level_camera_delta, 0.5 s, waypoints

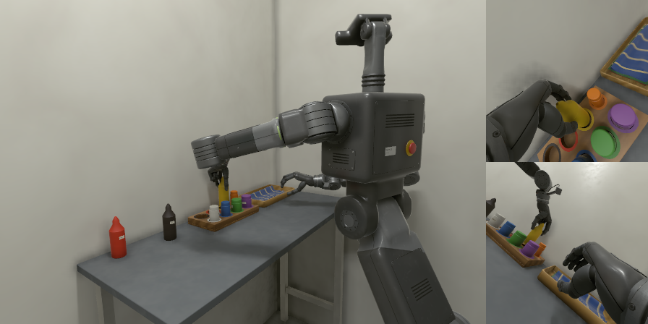R 199 356 1388, -75 64 18, -62 -77 14, 31, tips 15 24 124, 21 70 125, 4 70 125, -12 71 122, -28 73 109. L -99 318 1317, 10 99 5, 50 0 -86, 41, tips 15 -18 125, 24 -74 125, 6 -74 125, -10 -43 56, -22 -41 51. Base. Camera 448, 0 16 99, 100 3 0

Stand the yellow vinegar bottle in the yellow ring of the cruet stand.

R500500500500500500499t500500500i500500500m500501500r500500500l500500500 L500511501500500500485t501489499i500505500m501505499r500500500l501500501 B500500500
